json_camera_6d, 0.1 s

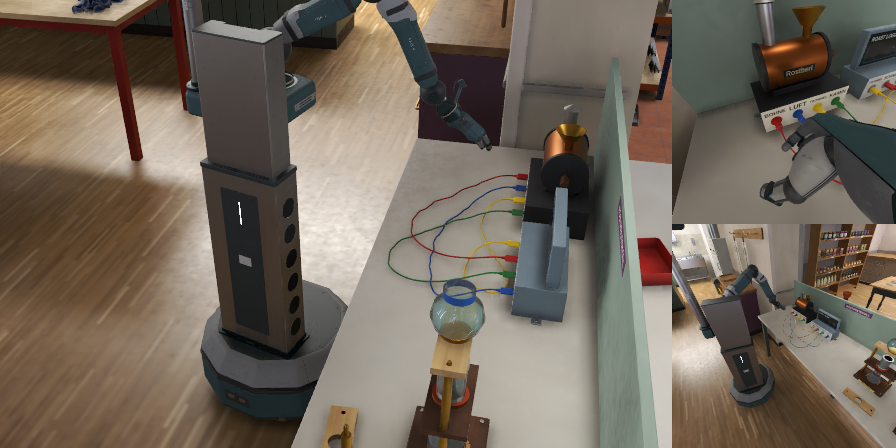R 443 -254 2325, 42 33 85, 55 65 -52, 36, tips 15 12 125, 15 82 125, 6 44 74. Base. Camera 1970, -2 -84 -54
{"arm": {"position": [0.443, -0.254, 2.325], "rotation": [0.720, -0.688, -0.087, 0.554, 0.646, -0.524], "gripper": 0.036, "thumb": [0.015, 0.012, 0.125], "index": [0.015, 0.082, 0.125], "middle": [0.006, 0.044, 0.074]}, "base": [0.000, 0.000, 0.000]}

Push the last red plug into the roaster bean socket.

{"arm": {"position": [0.443, -0.255, 2.327], "rotation": [0.717, -0.692, -0.080, 0.560, 0.641, -0.525], "gripper": 0.037, "thumb": [0.015, 0.011, 0.125], "index": [0.015, 0.083, 0.125], "middle": [0.006, 0.043, 0.074]}, "base": [0.000, 0.000, 0.000]}
